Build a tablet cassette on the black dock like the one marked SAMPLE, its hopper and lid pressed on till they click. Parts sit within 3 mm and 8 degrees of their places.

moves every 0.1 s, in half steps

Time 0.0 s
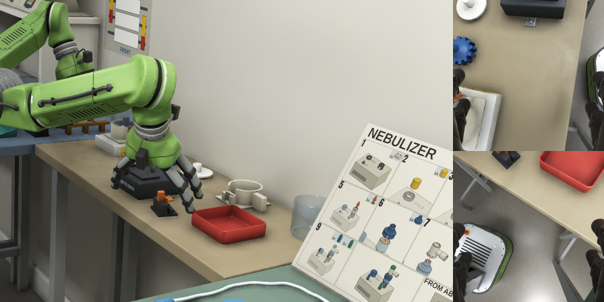C516 R481616572506586550594512468126t518426647i518574647m482574647r482426647e407580567 L430616701546586476430519431126t518574647i518426647m482426647r482574647e353594664

R498498499 L498498499
B503496499
B511486495
B521473491
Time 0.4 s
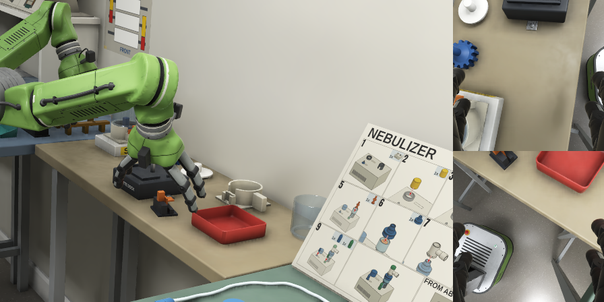C516 R483615571508586550594511467126t518426647i518574647m482574647r482426647e409580566 L434615700547585476430519431126t518574647i518426647m482426647r482574647e356594664

B527464488
B528463488
B524470490
B514483494
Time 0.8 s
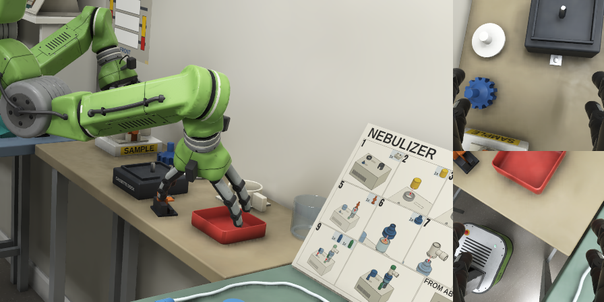C516 R505617564507586550593513464126t518426647i518574647m482574647r482426647e426580562 L459617694544586475427518434126t518574647i518426647m482426647r482574647e376593661

hold
hold
hold
hold
